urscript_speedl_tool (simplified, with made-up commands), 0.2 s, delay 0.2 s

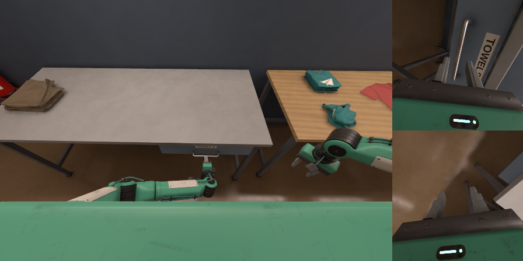R 438 590 225, 0 100 -1, -71 1 70, 50. L 58 832 366, 0 50 86, 0 -86 50, 34. Base. Head 0 54. Camera 1540, 0 81 58, 100 0 0

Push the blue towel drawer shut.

right: speedl(in_tool([-0.002, -0.001, 0.001, 0.00, 0.00, 0.00]), a=5)
right: rq_move(138)
left: speedl(in_tool([0.091, 0.011, -0.113, 0.18, 0.00, -0.22]), a=5)
left: rq_move(84)
set_base([0.000, 0.000, 0.00])
set_head([0.00, 0.00])
